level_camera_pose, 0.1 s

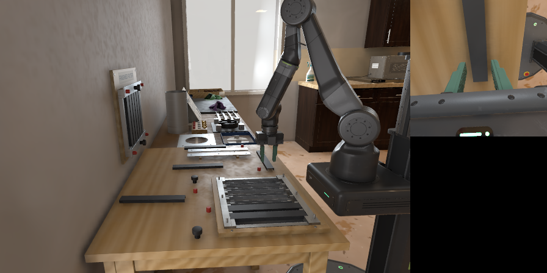R 265 426 1056, 0 100 0, 100 0 2, 40. Base. Camera 464, -1 29 96, 100 3 0
R566607514500600500600500502040 B500500500

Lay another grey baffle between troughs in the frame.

R566609514
